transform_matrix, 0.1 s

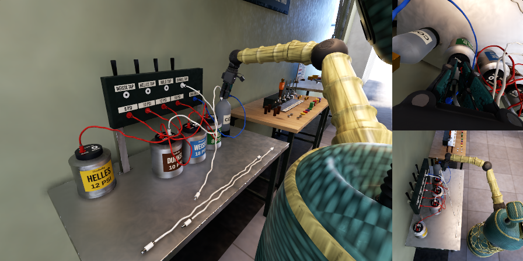R 865 -609 371, 24 9 -97, -35 94 0, 14. Base. Camera 81 315 638, 69 -60 -39, -66 -75 0
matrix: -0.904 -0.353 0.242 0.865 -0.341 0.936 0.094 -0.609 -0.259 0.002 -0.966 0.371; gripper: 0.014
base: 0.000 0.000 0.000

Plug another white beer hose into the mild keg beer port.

matrix: -0.896 -0.337 0.288 0.893 -0.317 0.941 0.115 -0.605 -0.309 0.012 -0.951 0.323; gripper: 0.000
